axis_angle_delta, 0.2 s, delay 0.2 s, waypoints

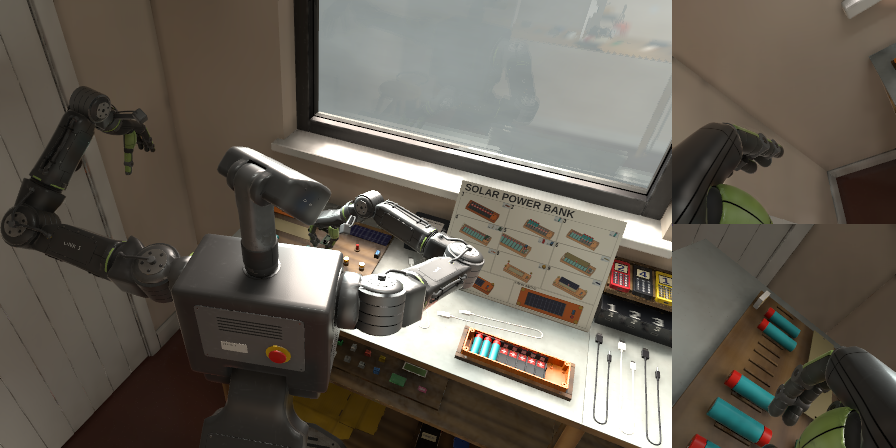R 479 -25 61, 3 14 -99, 28 95 14, 22, tips 15 29 125, 23 65 125, 7 66 125, -10 40 66, -21 39 59. L 401 446 337, 0 0 -100, -100 0 0, 96, tips 15 12 123, 21 -106 124, 4 -106 125, -13 -107 122, -28 -104 102. Base. Camera -607 -230 1006, 78 12 -62, 17 -98 3

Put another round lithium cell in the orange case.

right position: -1.2 1.2 -1.2; gripper: 2.2; thumb: 0.0 0.0 0.0; ring: 0.0 0.0 0.0; little: 0.0 0.0 -0.1
left position: 0.0 0.0 0.0; rotation: 0.62 -0.77 -0.19 0.1
base: 0.0 0.0 0.0
